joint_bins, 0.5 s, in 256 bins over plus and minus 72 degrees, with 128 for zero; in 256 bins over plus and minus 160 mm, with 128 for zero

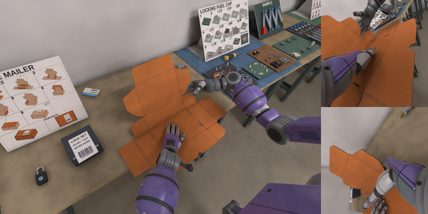R joints 44 14 2 75 78 -69 43, 575 -105 942, -2 100 -1, 86 1 -51, 96, tips 15 -12 123, 22 106 124, 4 107 125, -12 107 121. L joints 44 43 -58 106 29 -33 15, 439 65 785, 16 -14 -98, -70 68 -21, 31, tips 55 -104 74, 27 -144 96, 5 -156 99, -17 -145 97. Torso joints 469. Base. Camera 183 341 1520, 51 -39 -77, -57 -82 3

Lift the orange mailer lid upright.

101 126 134 144 160 139 68 255 128 128 128 128 127 128 128 128 128 128 128 128 128 128 128 128 128 128 128 42 128 128 128 128 129 128 128 129 129 128 129 128 129 128 128 128
